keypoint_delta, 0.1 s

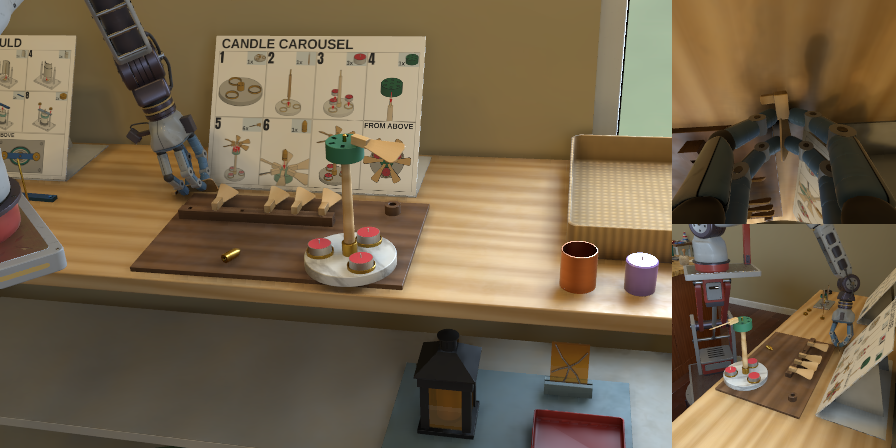R -323 708 1598, 27 96 -1, 23 -6 97, 10, tips 18 -13 146, 18 13 147, -18 7 146, -18 -8 147. Base. Camera 731, -3 45 89, 100 7 0

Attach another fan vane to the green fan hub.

R500500500502500510498501490t500505498i500490496m500493496r500508496 B500500500
